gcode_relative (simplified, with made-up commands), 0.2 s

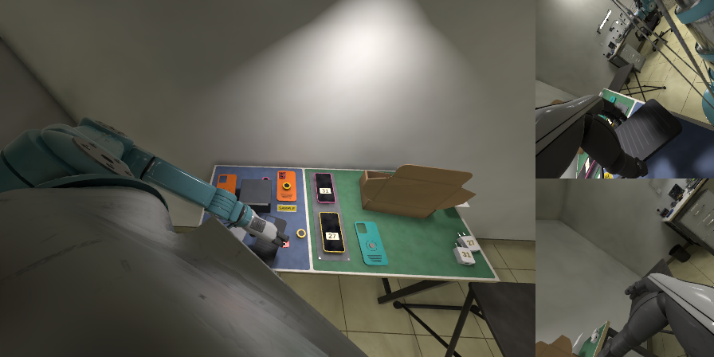R 202 -508 104, 81 57 11, 58 -81 -11, 96, tips 15 -12 123, 21 106 124, 4 106 125. L 276 220 79, 25 -3 -97, -34 93 -12, 72, tips 14 -2 124, 21 -88 126, 4 -89 125. Base. Head 42 52. Camera 79 51 728, 46 41 -79, 67 -74 0

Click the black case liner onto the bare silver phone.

T2 G91 G1 X0.0 Y0.0 Z0.0 A0.0 B0.0 C0.0 S56.6
T2 M100 (thumb) 1.4 0.8 1.0
M100 (base) -26.0 42.1 -0.1
